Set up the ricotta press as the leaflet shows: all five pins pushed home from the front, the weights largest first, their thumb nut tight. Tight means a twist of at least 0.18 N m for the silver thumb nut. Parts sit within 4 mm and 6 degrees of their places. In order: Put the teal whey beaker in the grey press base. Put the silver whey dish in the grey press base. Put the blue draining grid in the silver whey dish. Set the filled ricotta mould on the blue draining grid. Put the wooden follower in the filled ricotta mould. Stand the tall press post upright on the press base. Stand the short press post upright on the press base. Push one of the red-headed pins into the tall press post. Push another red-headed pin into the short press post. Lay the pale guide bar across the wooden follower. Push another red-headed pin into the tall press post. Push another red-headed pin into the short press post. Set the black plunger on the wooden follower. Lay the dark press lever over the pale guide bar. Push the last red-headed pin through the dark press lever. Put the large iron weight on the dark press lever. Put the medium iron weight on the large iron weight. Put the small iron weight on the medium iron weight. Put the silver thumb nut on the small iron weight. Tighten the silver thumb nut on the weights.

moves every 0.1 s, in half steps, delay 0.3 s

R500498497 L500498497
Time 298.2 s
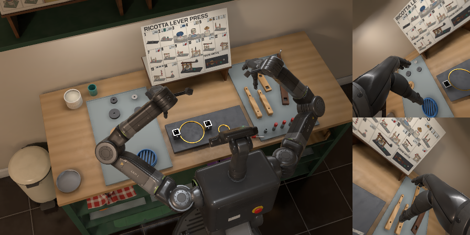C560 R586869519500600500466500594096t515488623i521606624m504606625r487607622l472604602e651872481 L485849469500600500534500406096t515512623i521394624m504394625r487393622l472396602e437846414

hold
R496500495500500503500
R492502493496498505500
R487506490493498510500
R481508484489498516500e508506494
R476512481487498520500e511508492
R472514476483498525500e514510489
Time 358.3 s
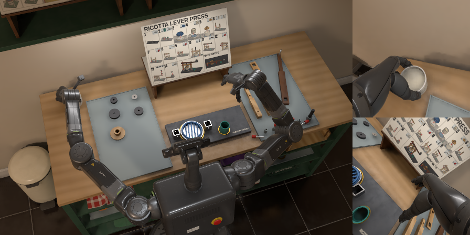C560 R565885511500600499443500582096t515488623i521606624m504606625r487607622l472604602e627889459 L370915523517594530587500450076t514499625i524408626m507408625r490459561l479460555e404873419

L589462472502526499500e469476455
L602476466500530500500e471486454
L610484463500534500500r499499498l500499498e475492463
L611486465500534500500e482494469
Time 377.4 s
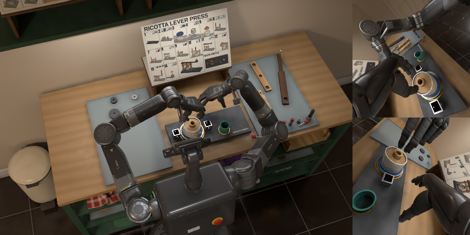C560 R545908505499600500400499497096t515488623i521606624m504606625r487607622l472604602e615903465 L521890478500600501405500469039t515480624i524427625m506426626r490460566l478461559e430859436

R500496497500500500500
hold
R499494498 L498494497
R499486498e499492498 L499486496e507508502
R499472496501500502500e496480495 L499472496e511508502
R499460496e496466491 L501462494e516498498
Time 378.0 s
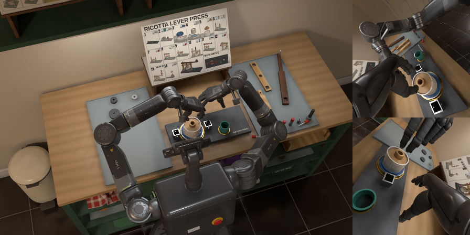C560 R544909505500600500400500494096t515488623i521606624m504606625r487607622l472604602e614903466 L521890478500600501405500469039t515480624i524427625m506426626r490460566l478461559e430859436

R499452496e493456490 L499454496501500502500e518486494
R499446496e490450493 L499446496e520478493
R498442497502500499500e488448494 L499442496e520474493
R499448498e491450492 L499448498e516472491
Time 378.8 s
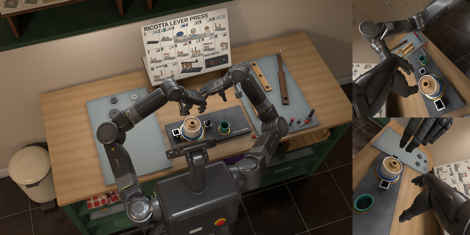C560 R544894504499600501400499494096t515488623i521606624m504606625r487607622l472604602e612889464 L521875477499600502405500469039t515480624i524427625m506426626r490460566l478461559e435853434

R498454497e494454492 L499456498e513466490
R499454498e492454493 L499454498e513464490
R499454498500500500500e494452492 L499454498e513464490
R499452498e495450494 L498452497e512464493
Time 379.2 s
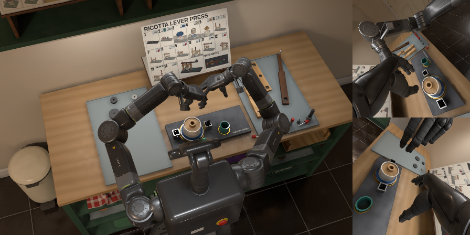C560 R544884504499600501400499494096t515488623i521606624m504606625r487607622l472604602e611879462 L521865477499600502405499469039t515480624i524427625m506426626r490460566l478461559e438846432

R499454498e495452494 L499454498e512464493
R499454498e495454494 L499456498e512466493
R498456497e495456494 L499456498e511466494
R498456497e495456496 L498456497e511466494
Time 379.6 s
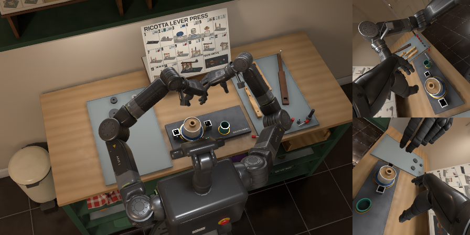C560 R544875504499600501400499494096t515488623i521606624m504606625r487607622l472604602e610869460 L521856477499600502405499469039t515480624i524427625m506426626r490460566l478461559e440839430

R499456498e495456496 L498456497e512466496
R499456498e495456496 L499456498e512468496
R499456498e495456496 L499456498e512468496
R498454497499500498500e493456498 L499456498499500498500e513468498
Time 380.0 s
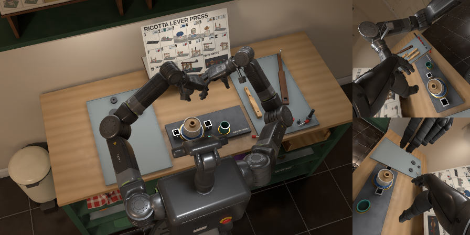C560 R544867504499600501400499494096t515488623i521606624m504606625r487607622l472604602e609860459 L521848477499600502405499469039t515480624i524427625m506426626r490460566l478461559e442832429

R498458497e495458496 L498458497e512470499
R498466497e496462495 L496464498e510476497
R500476497500500500500e499474496 L498476497e510486500
R500486497e499488498 Le511498502
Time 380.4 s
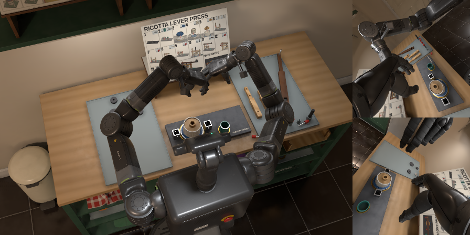C560 R544859505499600501400499494096t515488623i521606624m504606625r487607622l472604602e607851459 L521840478499600501405499469039t515480624i524427625m506426626r490460566l478461559e444826428

L500496497
hold
R498494497
hold
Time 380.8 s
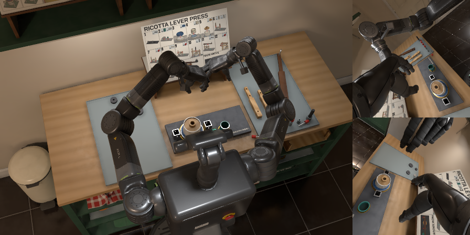C560 R544853505500600500400500494096t515488623i521606624m504606625r487607622l472604602e607846458 L520834478500600501405500469039t515480624i524427625m506426626r490460566l478461559e446823428

hold
B500499500
B500494500
B500487500
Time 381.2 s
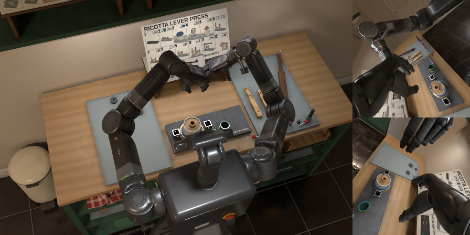C560 R544853505500600500400500494096t515488623i521606624m504606625r487607622l472604602e607846458 L521834478500600501405500469039t515480624i524427625m506426626r490460566l478461559e446823428

B499478500
B499469500
B499461500
B499455500
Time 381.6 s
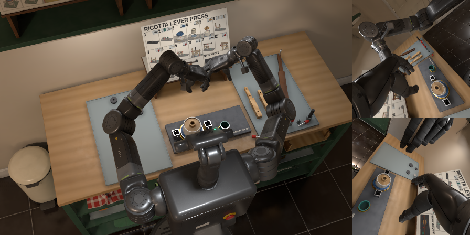C560 R546853505500600500400500494096t515488623i521606624m504606625r487607622l472604602e609846459 L522834478500600501405500469039t515480624i524427625m506426626r490460566l478461559e448823429

B498451501
B498446501
B498443500
B498442500
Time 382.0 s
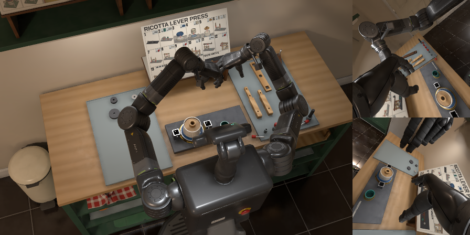C560 R561853510500600500400500494096t515488623i521606624m504606625r487607622l472604602e624846464 L538834483500600501405500469039t515480624i524427625m506426626r490460566l478461559e463823434

B498443500
B498443501
B499446500
B499451500
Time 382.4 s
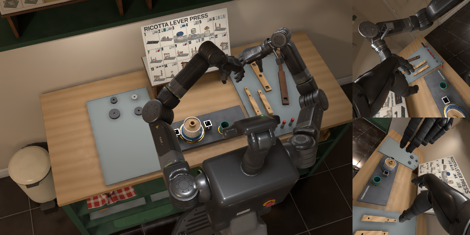C560 R584853518500600500400500494096t515488623i521606624m504606625r487607622l472604602e647846471 L560834491500600501405500469039t515480624i524427625m506426626r490460566l478461559e486823441

B499456500
B499463501
B499469500
B499478500
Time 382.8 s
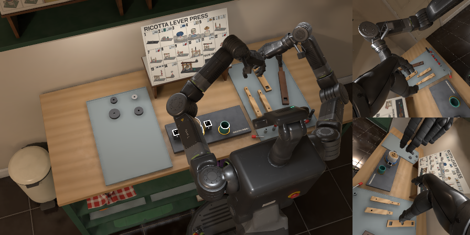C560 R606853525500600500400500494096t515488623i521606624m504606625r487607622l472604602e668846479 L582834499499600501405500469039t515480624i524427625m506426626r490460566l478461559e507823448

B499487500
hold
hold
hold
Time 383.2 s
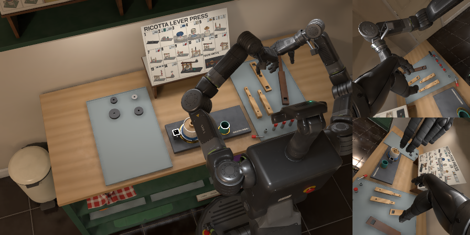C560 R619853530500600500400500494096t515488623i521606624m504606625r487607622l472604602e681846483 L595834503499600501405500469039t515480624i524427625m506426626r490460566l478461559e520823452

hold
hold
hold
hold
